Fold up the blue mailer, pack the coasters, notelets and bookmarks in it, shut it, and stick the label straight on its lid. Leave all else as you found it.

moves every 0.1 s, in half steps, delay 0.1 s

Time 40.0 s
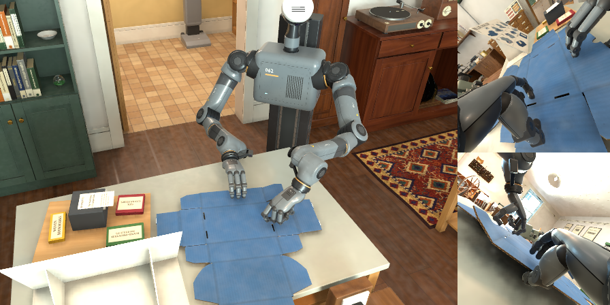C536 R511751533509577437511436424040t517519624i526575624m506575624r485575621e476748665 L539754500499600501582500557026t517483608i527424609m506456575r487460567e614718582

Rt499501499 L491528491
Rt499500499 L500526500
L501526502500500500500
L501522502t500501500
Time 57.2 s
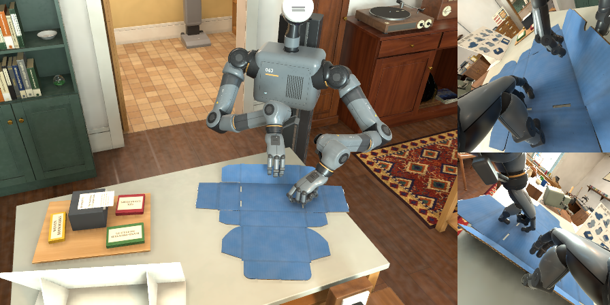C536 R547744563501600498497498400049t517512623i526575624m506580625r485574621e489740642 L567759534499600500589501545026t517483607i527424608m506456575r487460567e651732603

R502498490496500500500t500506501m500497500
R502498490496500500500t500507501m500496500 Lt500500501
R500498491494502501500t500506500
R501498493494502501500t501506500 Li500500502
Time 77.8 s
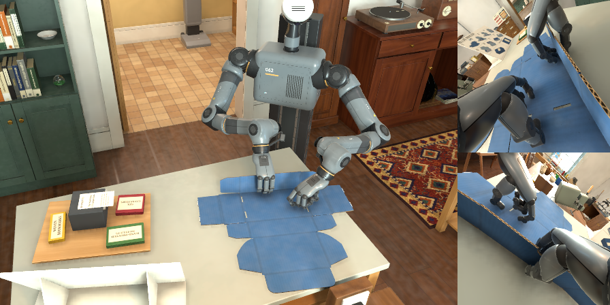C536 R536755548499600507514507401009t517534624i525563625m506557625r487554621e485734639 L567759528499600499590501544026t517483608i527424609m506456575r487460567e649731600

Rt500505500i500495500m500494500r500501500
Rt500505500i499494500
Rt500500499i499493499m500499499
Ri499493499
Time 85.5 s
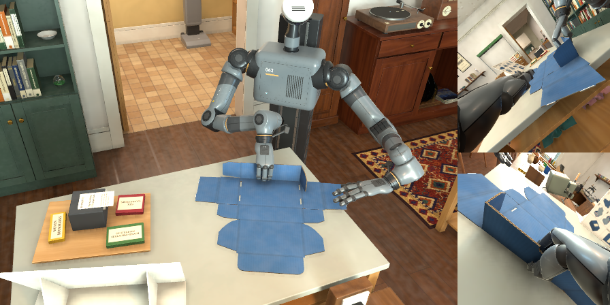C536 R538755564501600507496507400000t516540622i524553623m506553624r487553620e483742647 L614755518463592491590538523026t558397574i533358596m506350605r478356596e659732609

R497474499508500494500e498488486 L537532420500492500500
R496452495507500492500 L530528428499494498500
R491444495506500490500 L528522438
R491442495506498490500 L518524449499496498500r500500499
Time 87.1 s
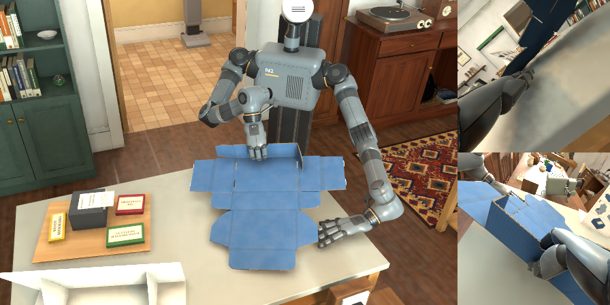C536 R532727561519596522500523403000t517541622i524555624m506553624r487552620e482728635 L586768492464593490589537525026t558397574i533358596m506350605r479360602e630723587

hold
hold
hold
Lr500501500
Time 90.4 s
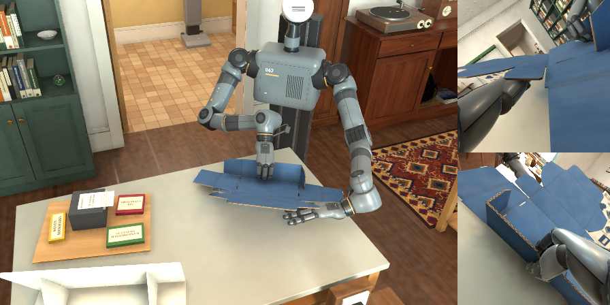C536 R538755565499600503495503400000t517539623i524553623m506552624r487549619e480739647 L565760502453588497588547507031t569402573i533358596m506350605r479359601e624725586

L492492493498498505500t499499499
R498526501512498497500 L498488510501500502500t496497500
L501486517501500497500
L499490512t496497499
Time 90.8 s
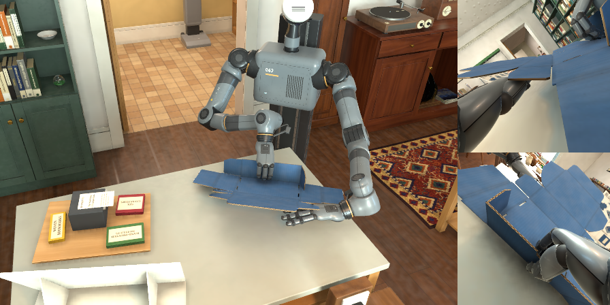C536 R538755565499600504495503400000t517539623i524553623m506552624r487549619e480739647 L564758501451587496587549507030t566400574i533358596m506350605r478359601e626727588

L497494504t499499499
Lt498499499
hold
L496494495t498499500
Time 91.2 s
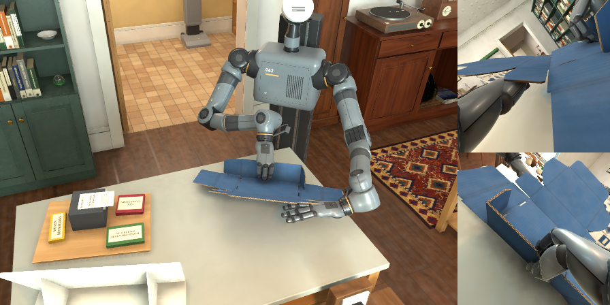C536 R538754565499600503495503400000t517539623i524553623m506552624r487549619e480739647 L565758503452588496587548507027t560398574i533358596m506350605r478359601e627728589

L494486487502502499500t500499500
L490478478501504497500
L489472481502504495500t499500500
L490470489502506495500r500501500
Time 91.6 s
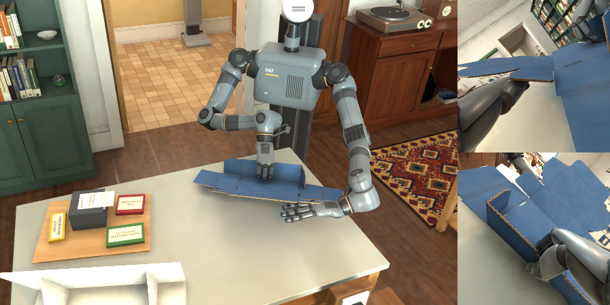C536 R538755565499600503495503400000t517539623i524553623m506552624r487549619e480739647 L563755500454588497588547505026t558397574i533358596m506350605r478359601e624723585

L496470500501506493500r500497496
L501474511501504493500
L502480519501504493500
L502488523501506493500
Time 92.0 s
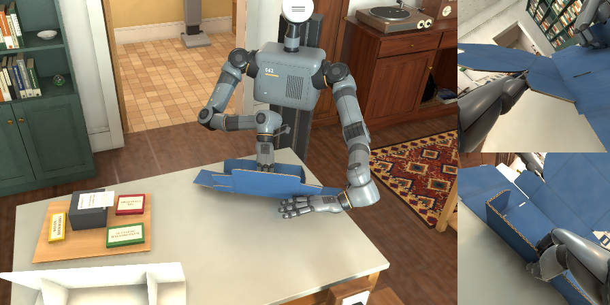C536 R538755565499600504495504400000t517539623i524553623m506552624r487549619e480739647 L563749502458591498591542502026t556396574i533358596m506350605r479359601e625722585

L501494526501506493500t503500499
L500496524501506493500
R498526501 L499500516
hold
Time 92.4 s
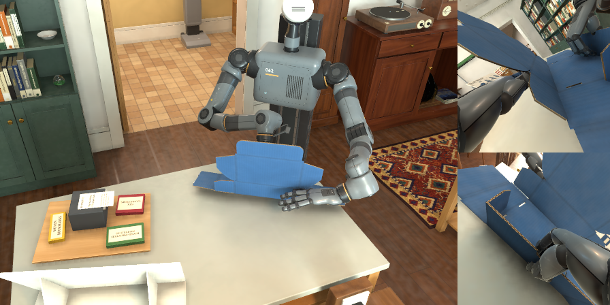C536 R538755565499600505495505400000t517539623i524553623m506552624r487549619e480739647 L564747507462593501593538499025t555395574i533358596m506350605r478359601e628724587

Lt504502500
hold
L500504500t505502500
L502504514500502500500
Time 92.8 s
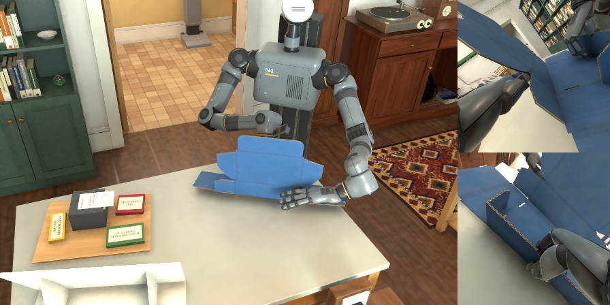C536 R538755565500600505495505400000t517539623i524553623m506552624r487549619e480739647 L564747508463593501593537499025t555396574i533358596m506350605r478359601e628724587

L504508531500504500500t506502500
L505514538498506501500t505502500r500501500
L504522536498508501500t506503500r500497496
L504528527500508500500
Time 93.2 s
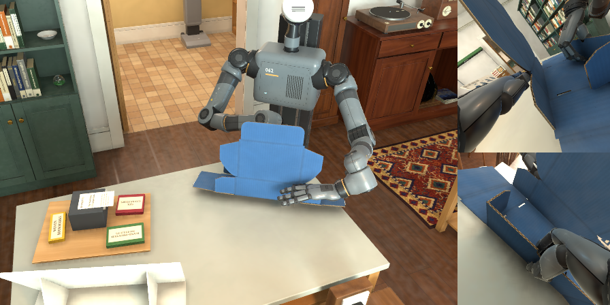C536 R538755564500600506495506400000t517539623i524553623m506552623r487549619e480739647 L564748515462593502592538496025t556396574i533358596m506350605r479360603e633730592

L502532519500506500500t505502500
L501536511500504500500t508503500
L501536506500504500500t509503500
L501524502
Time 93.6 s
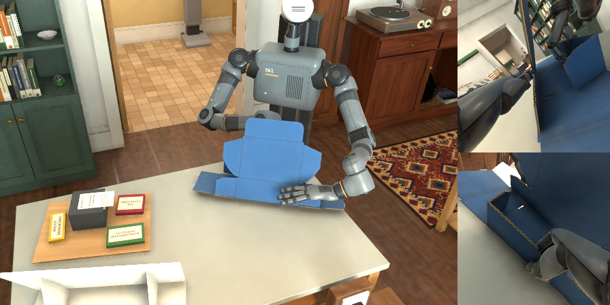C536 R538755564500600507495507400000t517539623i524553623m506552623r487549619e480739646 L565756519462593504592538492027t558397574i533358596m506350605r478359601e633733594

Lt506503500
Lt502502500
Lt501501500
Lt503501499
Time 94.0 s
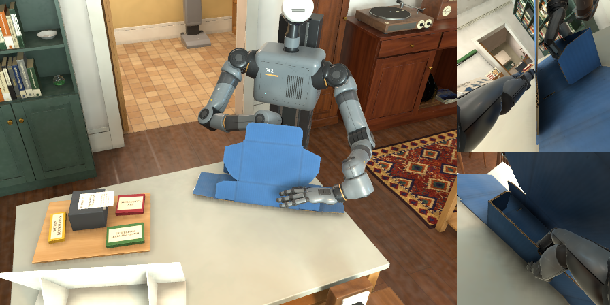C536 R538755564500600507495507400000t517539623i524553623m506552623r487549619e480739646 L565756519462593504592538492028t560398574i533358596m506350605r478359601e633733594

L501504497t502500500
R497522504 L506516499499498498500t501500500
L512528503t500499500
R499520503 L513532509500498500500t499500500
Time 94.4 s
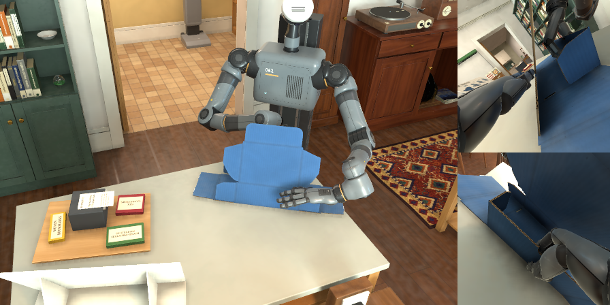C536 R538755564501600507496507400000t517539623i524553623m506552623r487549619e480739646 L566758519463593503592537493027t559397574i533358596m506350605r478359601e634734595

L507528514t498500500r500501500
L503518510r500497496
L500512504t499500500
Lt502500500
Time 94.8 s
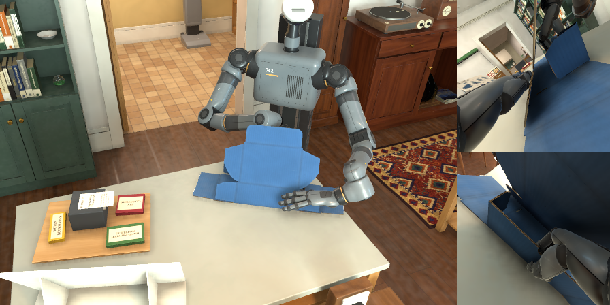C536 R538755564500600507496507400000t517539623i524553623m506552624r487549619e480739646 L567762521462592504592538494025t552395574i533358596m506350605r479360602e635736598

hold
Lt501500500
hold
Lt501500501
hold
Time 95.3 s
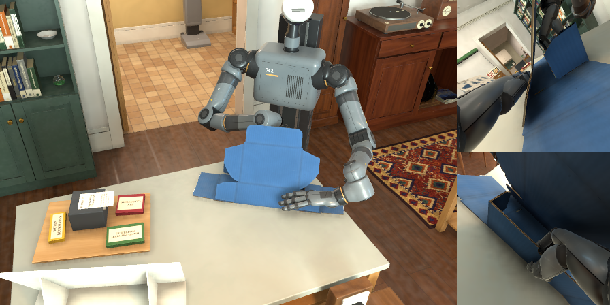C536 R538755564500600507496507400000t517539623i524553623m506552624r487549619e480739646 L567762522462592504592538494024t549394574i533358596m506350605r478359601e635736598

hold
Lt502501500i500500501
hold
Lt503502500i500500501
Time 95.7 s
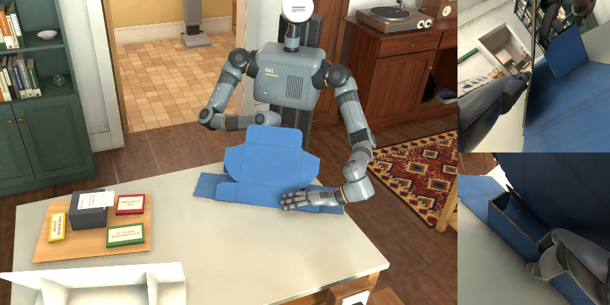C536 R538755564500600507496507400000t517539623i524553623m506552624r487549619e480739646 L567762522462592504592538494024t549394574i533357597m506350605r478359601e635736598

Lt505502500i500500499
Lt506502500
hold
Li500501500r500501500
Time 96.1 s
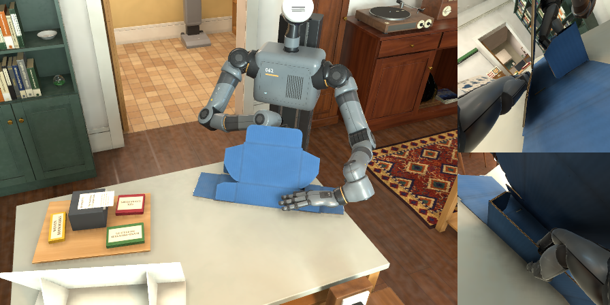C536 R538755564500600507496507400000t517539623i524553623m506552624r487549619e480739646 L567762522462592504592538494023t549395574i533359599m506350605r478359601e635736598

Li500501500r500497496
Lt505501500i500501500
Li501496495
Lt504501500
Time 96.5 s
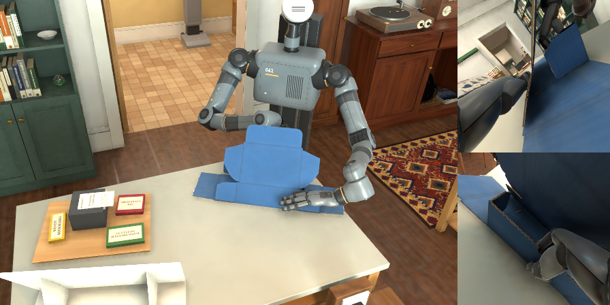C536 R538755564500600507496507400000t517539623i524553623m506552624r487549619e480739646 L567762522462592504592538494022t549394574i533362603m506350605r479359601e635736598

hold
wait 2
L502504495497500499500i500501500
L515488466497494499500i500497496
L530474437499488498500
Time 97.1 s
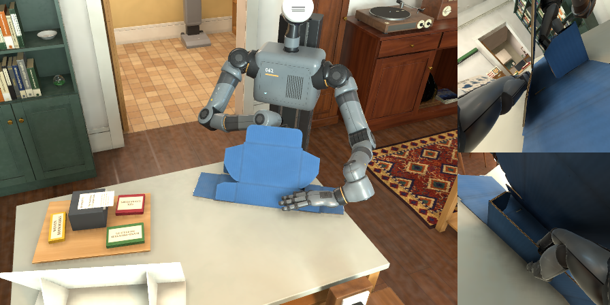C536 R538755564500600507496507400000t517539623i524553623m506552624r487549619e480739646 L569761519462593502592538496022t551395574i533362602m506349605r478359601e635735596

L539478424499486498500t503500501
L545496423498484501500
L559510434498486501500t502500500i500501500
L572520452499490498500t504501500i500497496r500501500
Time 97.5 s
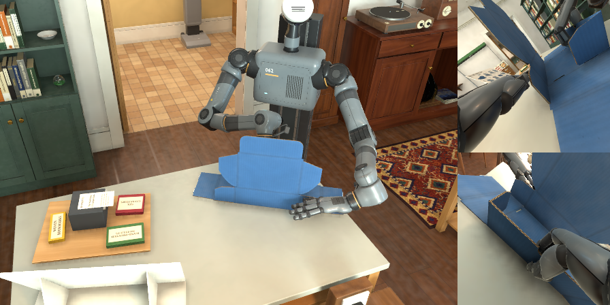C536 R538755564500600507496507400000t517539623i524553623m506552624r487549619e480739646 L577759504462592499592538505024t554396574i533360600m506349605r478359601e632725588

L584524476499494498500r500497496
L582522494t502501500
L551514500t499500500
L515506499500500500500t500500499m500497496
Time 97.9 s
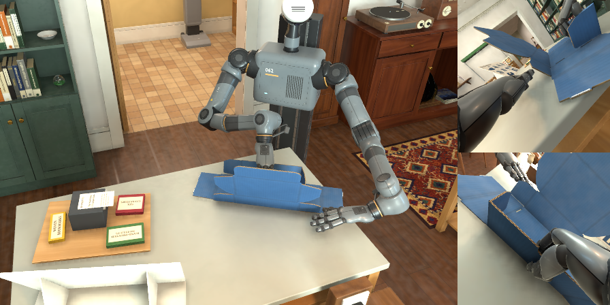C536 R538755564500600507496507400000t517539623i524553623m506552624r487549619e480739646 L595763500463593497592538508025t558397574i533360600m506349605r479359601e635721587

Lt501500500i500501500
L499502498t501500500i500497496
hold
hold
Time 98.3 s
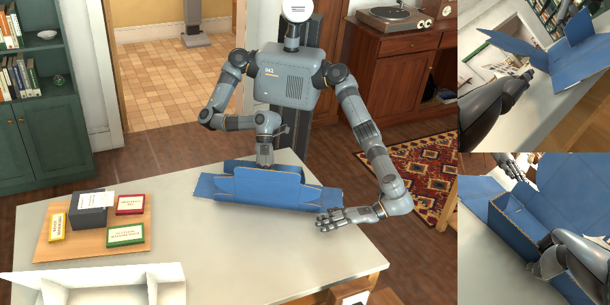C536 R538755564500600507496507400000t517539623i524553623m506552624r487549619e480739646 L595763500462593497592538508025t559397574i533361601m506349604r478359601e635721587

L498504496t501500500
Li500501500
hold
hold
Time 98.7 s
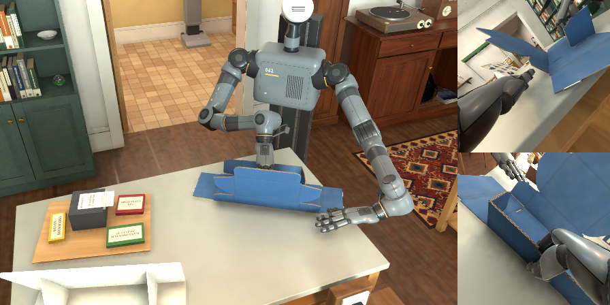C536 R538755564500600507496507400000t517539623i524553623m506552624r487549619e480739646 L595763500463593497592538508025t560397574i533362602m506349604r478359601e634721587

L531506518t499500500i501495494
L555510536500502500500t498499500
L521514534r500501500e538530533
L470514525500502500500r500497496e517528525
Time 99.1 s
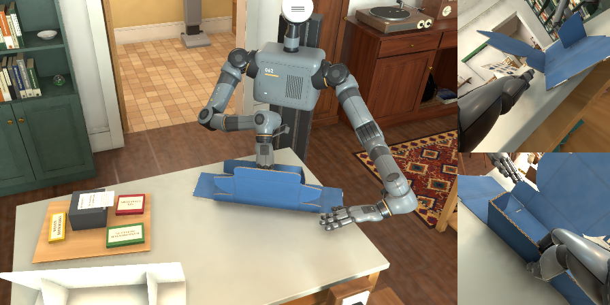C536 R538755564500600507495507400000t517539623i524553623m506552624r487549619e480739646 L602764505463593497592538507025t559397574i533361601m506349604r478359601e642726593

L458502533502504499500
L475484545502504499500t501500500
L493474554500506500500i500501500
L498474561501508502500i500497495
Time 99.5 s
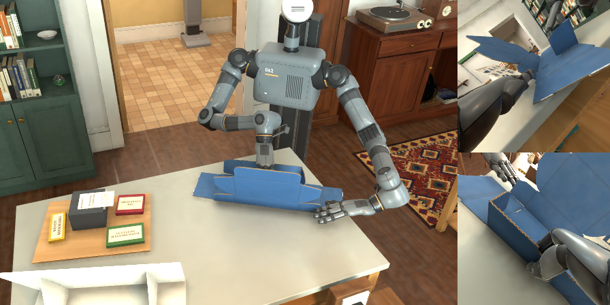C536 R538755564500600507496507400000t517539623i524553623m506552624r487549619e480739646 L595763514463593498593537505025t559397574i533360600m506349604r478359601e647733601

L491480564501510502500i501496494
L482486564500512500500t499500500i501494492
L473492559500510500500i501495492
L461498554503508501500t499500500i501496493
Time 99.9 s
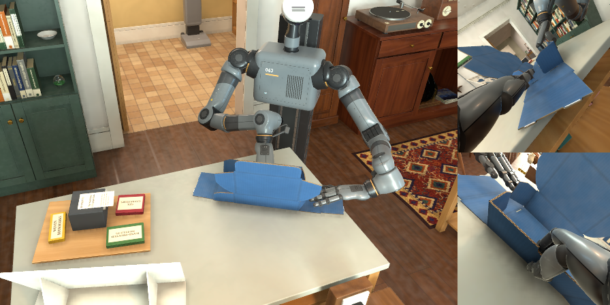C536 R538755564500600507496507400000t517539623i524553623m506552624r487549619e480739646 L592758530463593500593537498026t559397574i533359599m506349605r478359601e653738610

L451506546503508501500i500500499m500498497
L443510534m500497496
L439514511500504500500i500502502
L440520491i500498497m500496494
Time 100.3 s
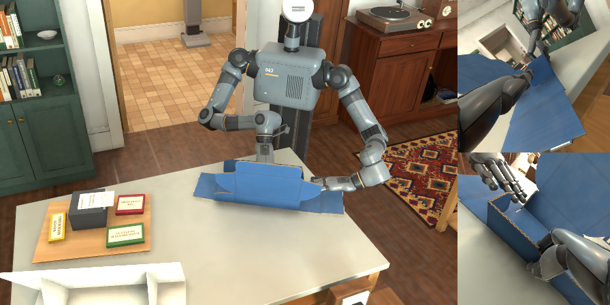C536 R538755565500600507496507400000t517539623i524553623m506552624r487549619e480739647 L582759538462593502592538496025t558397574i533359599m506350605r478359601e651741612

L450522475i500497496m500496494r500501500
R498520501 L461518470m500500499r500498497
L479512479t501500500i500497496m500500499r500497496
L496502491
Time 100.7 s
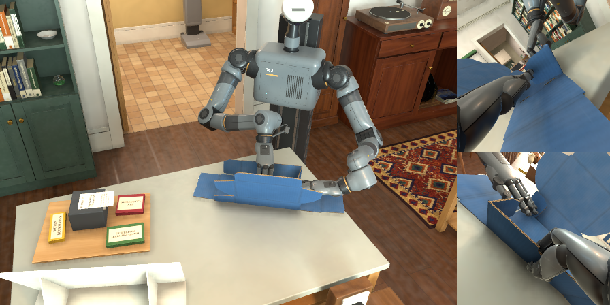C536 R538755565500600507496507400000t517539623i524553623m506552624r487549619e480739647 L572763533462593503592538494025t559397574i533360600m506351607r479360602e645741607

L508472498500500500500t499500500m500499499r499495494
L518442500m500495494r499495494
L532434502500498500500r499496493
L545440510502496499500m500496495r499495493
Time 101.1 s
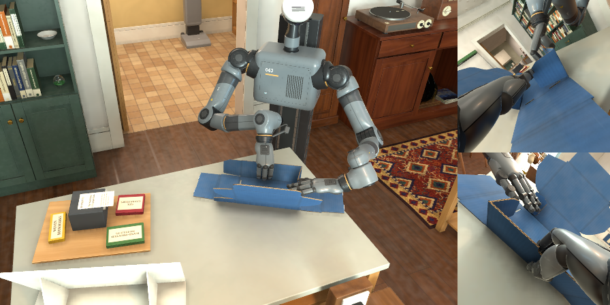C536 R538755565500600507496507400000t517539623i524553623m506552624r487549619e480739647 L575754533462593502592538494025t558397574i533360600m506350606r478357599e648738607

L565458520502492499500r500497496
L581476526500488500500r500498497
L590488530500486500500
L592496531502488499500
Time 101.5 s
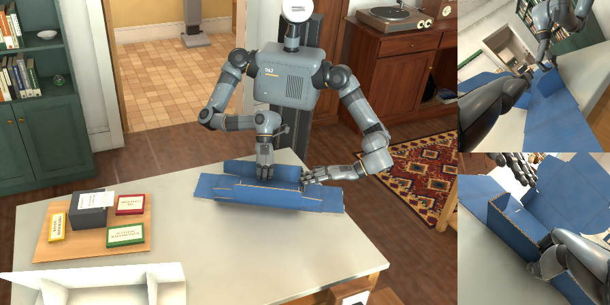C536 R538755565500600507496507400000t517539623i524553623m506552624r487549619e480739646 L590745538462593499593538501025t558397574i533360600m506350605r478357598e659738616

L592504529503490501500r500498498
L592510525502490499500r500497496
L594516521502488499500
L593524518502488499500
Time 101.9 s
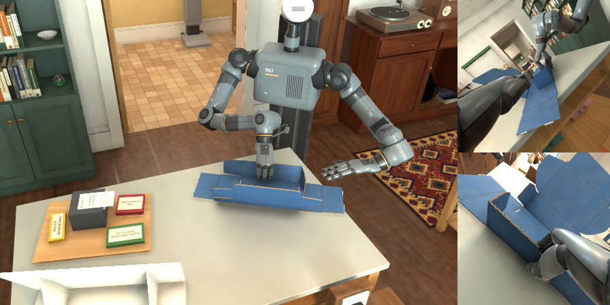C536 R538755565500600507496507400000t517539623i524553623m506552624r487549619e480739647 L611746545463593496592537509025t558397574i533360600m506350605r478356598e667738629

L588538504
L582550492r500498497
L577560485
L567560483r500498497
